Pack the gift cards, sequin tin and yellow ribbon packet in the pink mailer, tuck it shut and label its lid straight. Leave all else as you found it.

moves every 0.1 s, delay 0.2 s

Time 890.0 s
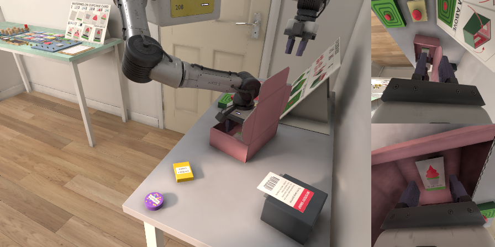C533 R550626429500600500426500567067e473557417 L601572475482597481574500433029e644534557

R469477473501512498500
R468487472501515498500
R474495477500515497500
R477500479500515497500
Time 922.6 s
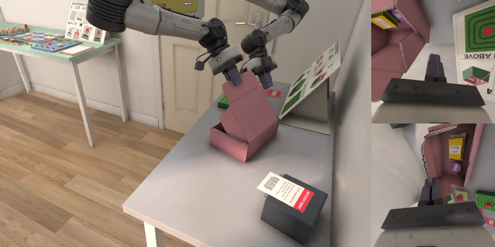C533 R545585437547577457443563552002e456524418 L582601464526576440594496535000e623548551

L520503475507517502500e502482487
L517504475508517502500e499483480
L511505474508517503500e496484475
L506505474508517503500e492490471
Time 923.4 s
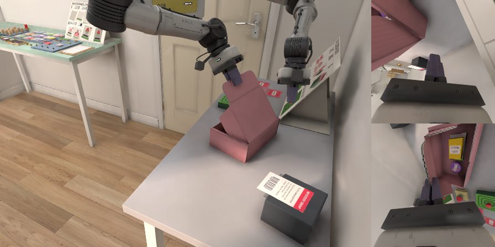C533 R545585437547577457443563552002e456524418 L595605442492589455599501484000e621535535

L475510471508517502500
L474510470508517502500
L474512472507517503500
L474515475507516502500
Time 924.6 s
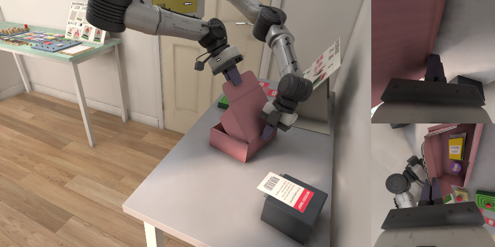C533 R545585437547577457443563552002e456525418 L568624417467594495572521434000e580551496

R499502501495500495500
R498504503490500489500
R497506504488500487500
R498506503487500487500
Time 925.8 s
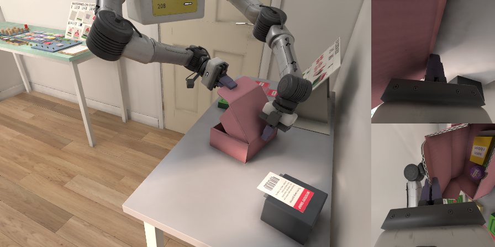C533 R543590440570530435478595520002e452544422 L569624417468595494572520434000e581551496

R500506500487500487500e505518508
R500507500487500487500e506518509
R501507499487501487500e507518510
R502506499488501487500
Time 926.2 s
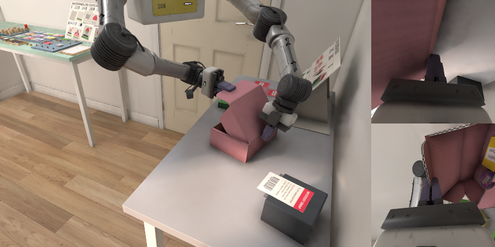C533 R543592440573507433495600505002e454552425 L569624417468595494572520434000e581551496

R502506499488500487500e504522512
R501506498488500487500e500526514
R501506498487500487500e499527516
R501506498488501488510e500524516
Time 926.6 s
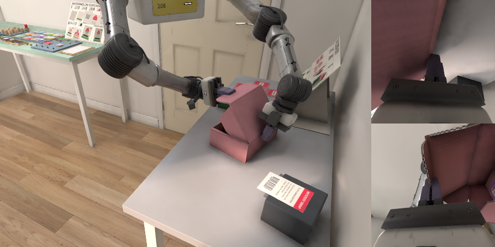C533 R543595440571476434518597484002e456560429 L569624417468595494572520434000e581551496

R501504499493501492500e501515511
hold
hold
R500502500501500501509
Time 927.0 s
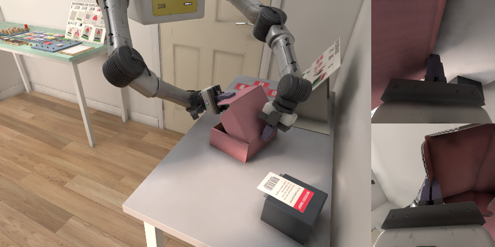C533 R543597439566454440534589469006e456570435 L569624417468595494572521434000e581551496

R501509499502500503500
R502516498504500505510
R502517498507500507500
R502514499509500509508
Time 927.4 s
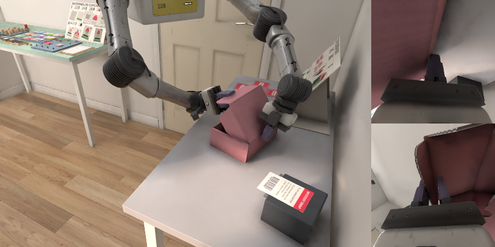C533 R544599439566456439532590470022e456570436 L569624417468595494572521434000e581551496

R501513499511500512500
R500511499512500514500
R499509500513500514500e494491492
R499506500513500514500e495489491
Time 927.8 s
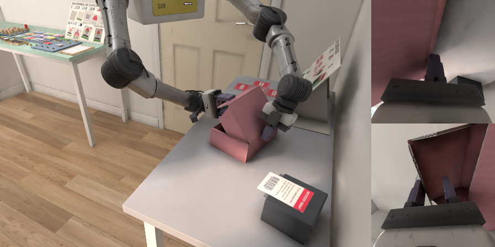C533 R544605439571473435520596482040e453571436 L569624417468595494572521434000e581551496

R499505500513500514500e494489491
R498505501513500514500e494489492
R498505501514500515500e495488492
R498506502514500515500e497487492
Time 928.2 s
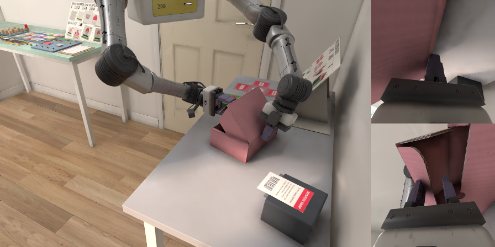C533 R544608439574500432500600500040e451567432 L569624417468595494572521434000e581551496

R498506502514500515500e499486492
R497506502514500515500e500486492
R497505502514500515500e501485492
R496506503514500515500e502485493
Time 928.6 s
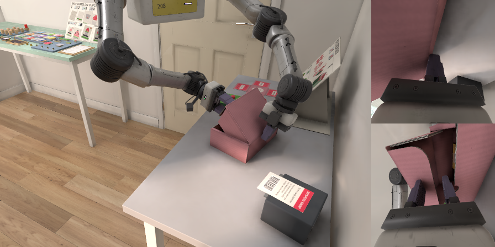C533 R543610440570529435479596520040e449562429 L569624417468595494572521434000e581551496

R496507503514500515500e504485493
R496508503514500515500
R496508503514500515500
R496508503513500514500
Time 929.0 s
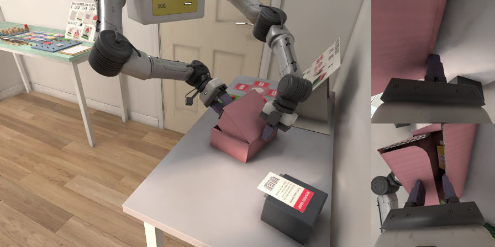C533 R541612442561555443460583538040e450556426 L569624417468595494572521434000e581551496

R497510503510500511500
R497511503507500508500
R496513503505500506500
R496514503504500504500
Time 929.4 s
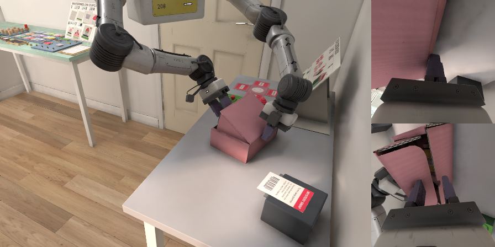C533 R539616444549574455446567551039e452551424 L569624417468595494572520434000e581551496

R494511505
R493506506
R495502504500500501500
hold
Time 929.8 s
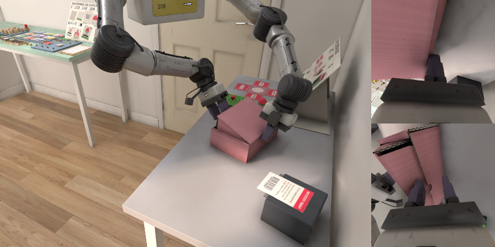C533 R537621446545579459442561554039e452553425 L569624417468595494572520434000e581551496

hold
hold
R488489500498500498495e489492495 L505482504499500493500e521481505
R476478496496500496500 L508464509498500487500e538465509
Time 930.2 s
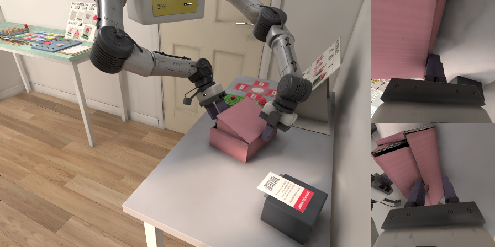C533 R536621447544580459441560554039e451553425 L569624417468594494572521434000e581551496

R474473482495499494500 L501462514498500484500
R477474468494499493500 L488472520498500483500
R479475460493499493500 L477479524498500483500
R484477458493499493500 L473483526498500484500
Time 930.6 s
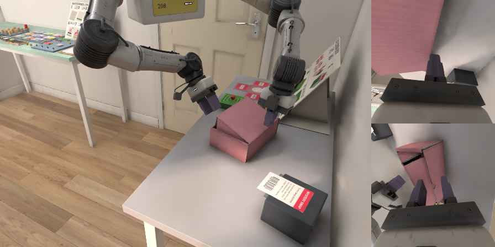C533 R528613443549575456445566551034e442549422 L570612420483598492575507434000e593539499

R493484456494500493500e473485498 L473491526498501486500
R500491456494500493500e484490499 L475500524499501489500
R506496458493499492500 L480511519500500494500e493498494
R511500460493499492500 L484519515502500499500
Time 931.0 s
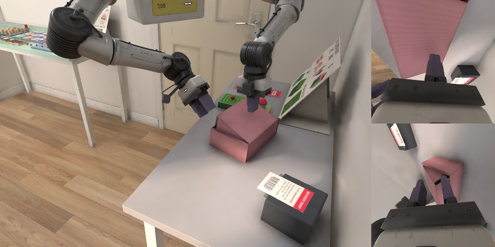C533 R522604423557564449453577543034e426541420 L558606432509599489573486433000e597528500

R516505459493500493500 L489522510504500503500
R521508458493500493500 L494521507505500505500
R524510457493499492500e518516503 L496520504505500506500
R524512457494499492500 L497519503504500505500
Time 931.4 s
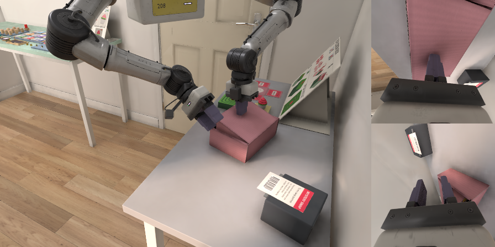C533 R526604407564553444460585535034e425542420 L552612438510599491573486433000e594530498

R525512456494500492500 L498515502503500503500
R526512457493500493500 L500511501502500502500
R527512459493500493500e532528512 L500506500
R527513461494500493500e536530516
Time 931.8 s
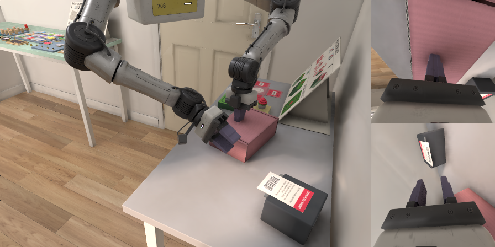C533 R538609385570538440472593525034e434550423 L551620439503600497574496433000e593537499

R523514469496500494500e537527517
R519513478497500497500
R511508489
hold
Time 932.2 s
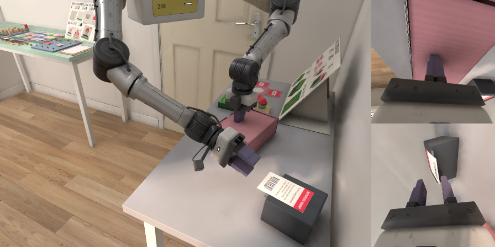C533 R549614370574527438480596517034e448562429 L551621439502600498574497433000e593538499

hold
R501500501
R502500499 L501499500
R509502494 L503484502501500501500
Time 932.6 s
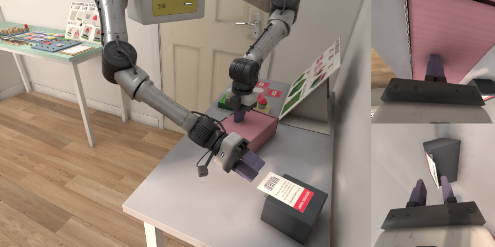C533 R551616368573526437480597516034e453565431 L551621439502600498574497433000e593538499

R516505490500499499466 L508468503502500502500e513479505
R518505489 L523469506502500502500e519478510
R513505490 L536480510
R506503494500501501500 L542488513
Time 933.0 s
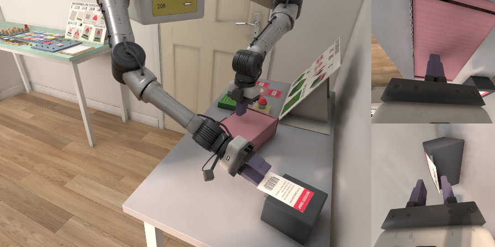C533 R555617365574525438481597516034e460566434 L553612440501600499574499432000e595533500

L545491513
L547492513e525491527
R500500500 L543492512e521490524
L527495508
